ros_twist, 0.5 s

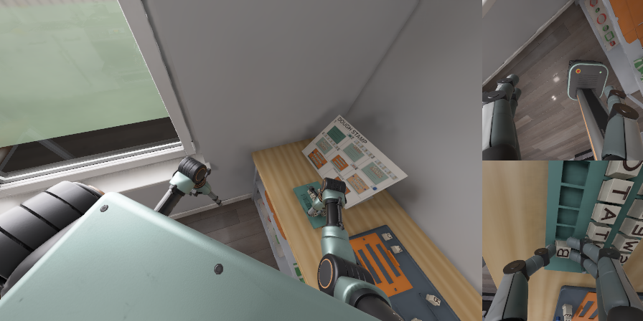R 500 -208 41, -7 -8 -99, 77 -64 0, 16, tips 0 -18 146, 12 14 146, -12 17 146. L 322 291 154, 0 0 -100, 0 -100 0, 126, tips 0 75 145, 12 -74 147, -12 -74 147. Base. Camera 120 30 844, 54 23 -81, 39 -92 0

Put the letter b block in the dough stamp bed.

right_twist: {linear: {x: 0.000, y: 0.000, z: 0.000}, angular: {x: 0.00, y: 0.00, z: 0.00}}
right_gripper: {position: 0.021}
right_thumb: {thumb_x: 0.000, thumb_y: -0.010, thumb_z: 0.002}
right_index: {index_x: 0.000, index_y: 0.005, index_z: 0.000}
right_middle: {middle_x: 0.000, middle_y: 0.014, middle_z: 0.003}
left_twist: {linear: {x: 0.000, y: 0.000, z: 0.000}, angular: {x: 0.00, y: 0.00, z: 0.00}}
left_gripper: {position: 0.126}
left_thumb: {thumb_x: 0.000, thumb_y: 0.000, thumb_z: 0.000}
left_index: {index_x: 0.000, index_y: 0.000, index_z: 0.000}
left_middle: {middle_x: 0.000, middle_y: 0.000, middle_z: 0.000}
cmd_vel: {linear: {x: 0.000, y: 0.000}, angular: {z: 0.000}}
